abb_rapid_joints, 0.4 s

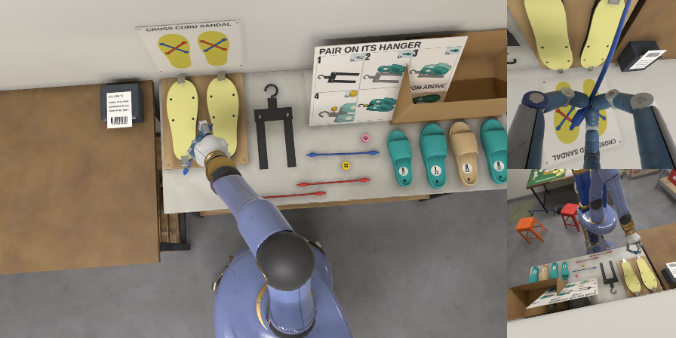R joints 13 17 20 131 21 -13 -68, 569 42 977, 70 6 -71, 45 74 50, 4, tips 0 -13 133, 7 5 133, -7 5 132. Torso joints 538. Base. Camera 230 20 2160, 16 -6 -98, -37 -93 -1
MoveAbsJ [13.4,17.4,19.9,131.0,21.2,-12.8,-68.5], vmax, fine, tool0;
g_MoveTo 4.0;
Set_thumb [0.0,-12.9,133.3];
Set_index [6.6,5.0,132.6];
Set_middle [-7.2,5.3,132.3];
Set_torso [537.6];
Set_base [0.0,0.0,0.0];

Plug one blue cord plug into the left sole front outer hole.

MoveAbsJ [20.6,26.1,31.7,127.8,27.5,-25.0,-51.3], vmax, fine, tool0;
g_MoveTo 0.0;
Set_thumb [0.0,-9.7,131.2];
Set_index [4.5,2.2,130.6];
Set_middle [-5.2,3.2,131.1];
Set_base [0.3,0.2,0.0];
